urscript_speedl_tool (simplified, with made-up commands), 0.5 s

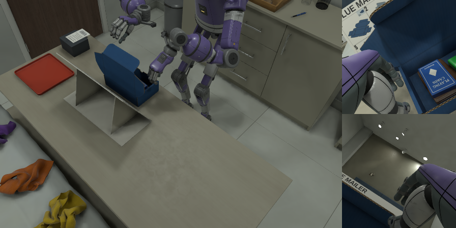R -217 860 1156, -46 51 -73, -26 -86 -44, 30, tips 15 25 124, 21 70 126, 4 70 125, -13 70 121. L -46 998 1048, -10 99 4, 67 4 74, 30, tips 15 -24 124, 21 -70 125, 4 -70 125, -13 -70 122. Base. Camera 1121, 2 77 64, 100 -3 0

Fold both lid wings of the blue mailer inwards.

right: speedl(in_tool([-0.121, -0.031, -0.008, 0.48, 0.33, 0.19]), a=5)
right: rq_move(174)
right: set_thumb([0.000, 0.000, 0.000])
right: set_index([0.000, 0.000, 0.000])
right: set_middle([0.000, 0.000, 0.000])
right: set_ring([0.000, 0.000, 0.000])
left: speedl(in_tool([-0.042, -0.007, -0.037, 0.13, 0.31, -0.41]), a=5)
left: rq_move(174)
left: set_thumb([0.000, 0.000, 0.000])
left: set_index([0.000, 0.000, 0.000])
left: set_middle([0.000, 0.000, 0.000])
left: set_ring([0.000, 0.000, 0.000])
set_base([0.000, 0.000, 0.000])
